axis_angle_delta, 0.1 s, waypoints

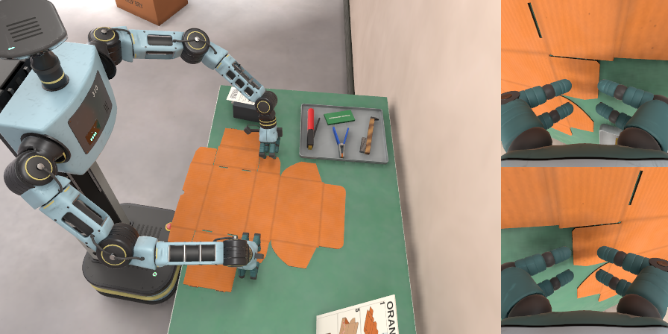R 605 -184 19, 16 36 -92, -7 93 36, 29, tips 19 -23 109, 19 23 109, -19 23 109, -19 -23 109. L 604 211 18, 16 -36 -92, 6 93 -36, 29, tips 19 23 109, 19 -23 109, -19 -23 109, -19 23 109. Base. Camera 688 -662 1220, -10 56 -82, 98 18 0

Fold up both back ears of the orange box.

right position: -0.1 1.4 -1.4; rotation: 0.74 -0.02 0.67 0.8; gripper: 2.9; thumb: 0.0 0.0 0.0; index: 0.0 -0.1 -0.1; middle: 0.0 -0.1 -0.1; ring: 0.0 0.1 -0.1
left position: -0.2 -1.1 -1.4; rotation: -0.97 -0.07 0.24 0.7; gripper: 3.0; thumb: 0.0 0.0 0.0; index: 0.0 0.0 0.0; middle: 0.0 0.0 0.0; ring: 0.0 0.0 0.0
base: 0.0 0.0 0.0
